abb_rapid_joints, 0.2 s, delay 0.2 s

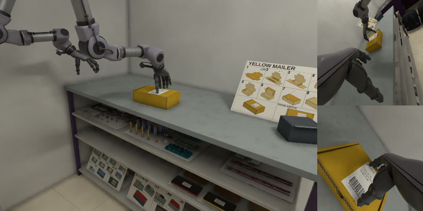R joints 9 -4 80 11 -57 -36, 524 -208 89, 3 -11 -99, 86 50 -3, 96, tips 15 -10 123, 26 103 125, 5 108 125, -16 104 121, -39 99 105. L joints -35 -1 129 33 -59 -62, 281 179 153, 24 -2 -97, -63 75 -17, 96, tips 15 12 123, 26 -105 124, 5 -106 125, -16 -106 122, -40 -102 103. Torso joints 647. Base. Camera -316 -1008 406, 68 65 -34, 70 -71 3
T_ROB_R: MoveAbsJ [9.4,-4.2,80.1,10.5,-56.6,-36.0], vmax, fine, tool0;
T_ROB_R: g_MoveTo 96.0;
T_ROB_R: Set_thumb [15.2,-10.1,123.3];
T_ROB_R: Set_index [25.7,102.9,125.3];
T_ROB_R: Set_middle [5.0,107.9,125.0];
T_ROB_R: Set_ring [-15.9,104.0,121.5];
T_ROB_R: Set_little [-39.1,99.3,104.7];
T_ROB_L: MoveAbsJ [-35.2,-0.8,129.3,33.1,-58.9,-61.5], vmax, fine, tool0;
T_ROB_L: g_MoveTo 96.0;
T_ROB_L: Set_thumb [14.9,12.2,122.9];
T_ROB_L: Set_index [25.9,-105.5,124.3];
T_ROB_L: Set_middle [5.0,-106.1,125.4];
T_ROB_L: Set_ring [-16.1,-106.4,122.0];
T_ROB_L: Set_little [-39.8,-102.3,103.0];
Set_torso [646.6];
Set_base [0.0,0.0,0.0];

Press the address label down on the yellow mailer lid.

T_ROB_R: MoveAbsJ [9.6,-4.5,79.2,9.7,-57.3,-35.7], vmax, fine, tool0;
T_ROB_R: g_MoveTo 94.8;
T_ROB_R: Set_thumb [15.2,-10.2,123.7];
T_ROB_R: Set_index [25.6,103.9,124.6];
T_ROB_R: Set_middle [5.0,99.0,125.8];
T_ROB_R: Set_ring [-15.9,103.2,121.6];
T_ROB_R: Set_little [-39.3,100.6,104.4];
T_ROB_L: MoveAbsJ [-35.4,-0.7,129.4,33.2,-58.7,-61.6], vmax, fine, tool0;
T_ROB_L: Set_thumb [15.0,12.0,123.4];
T_ROB_L: Set_index [26.3,-104.6,124.8];
T_ROB_L: Set_ring [-16.3,-105.9,121.2];
T_ROB_L: Set_little [-39.5,-102.4,103.1];
